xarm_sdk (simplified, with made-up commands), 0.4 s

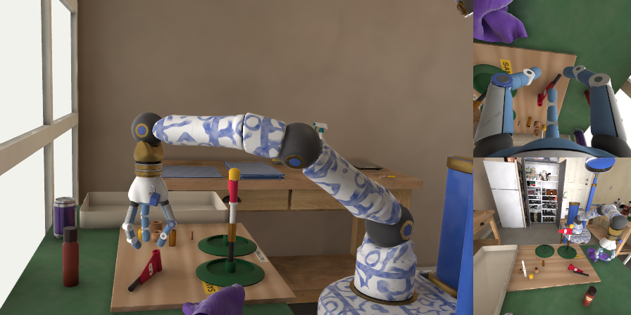R 627 -56 172, -1 1 -100, 92 -40 -1, 42, tips 0 -29 146, 25 14 147, -25 14 146. Base. Camera 659 969 521, -22 -97 -15, -98 21 4
arm.set_servo_cartesian([627.4, -55.8, 172.0, -179.4, -0.3, 66.7])
arm.set_gripper_position(250)
arm.move_thumb(0.0, -29.1, 146.5)
arm.move_index(25.2, 14.3, 146.6)
arm.move_middle(-24.8, 14.5, 146.4)
base.move(0.0, 0.0, 0.0)

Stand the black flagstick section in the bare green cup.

arm.set_servo_cartesian([653.8, -130.4, 93.5, -179.8, 0.3, 67.2])
arm.set_gripper_position(251)
arm.move_thumb(0.0, -29.1, 146.4)
arm.move_index(25.3, 14.3, 146.5)
arm.move_middle(-25.1, 14.3, 147.0)
base.move(0.0, 0.3, 0.0)
